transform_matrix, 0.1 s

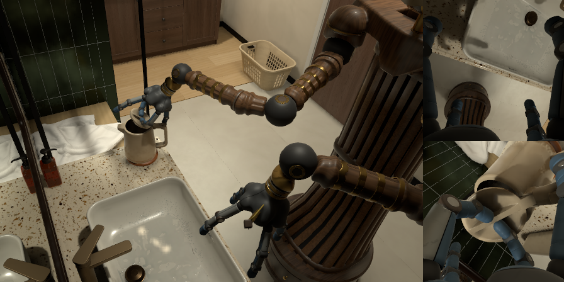R 850 -506 222, 55 -25 -79, 22 96 -16, 8, tips 0 -13 162, 116 0 177, -1 14 163, -116 0 177. L 833 233 378, 30 -11 -95, 89 -32 32, 195, tips 0 110 179, 110 0 179, 0 -110 179, -110 0 179. Camera 1207 619 1188, -40 -62 -68, -87 48 7
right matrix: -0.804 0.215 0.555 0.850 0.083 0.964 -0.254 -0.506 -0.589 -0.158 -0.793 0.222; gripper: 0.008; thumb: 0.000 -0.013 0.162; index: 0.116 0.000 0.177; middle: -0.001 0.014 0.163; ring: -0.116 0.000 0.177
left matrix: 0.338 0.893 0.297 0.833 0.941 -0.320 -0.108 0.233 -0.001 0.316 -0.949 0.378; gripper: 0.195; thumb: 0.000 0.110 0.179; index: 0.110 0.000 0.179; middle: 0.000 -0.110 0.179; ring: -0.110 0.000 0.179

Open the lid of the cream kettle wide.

right matrix: -0.725 0.237 0.647 0.839 0.040 0.952 -0.304 -0.500 -0.688 -0.195 -0.699 0.235; gripper: 0.000; thumb: 0.000 -0.006 0.156; index: 0.116 0.000 0.176; middle: 0.000 0.002 0.154; ring: -0.115 0.000 0.177
left matrix: 0.338 0.893 0.298 0.833 0.941 -0.320 -0.108 0.233 -0.001 0.317 -0.949 0.378
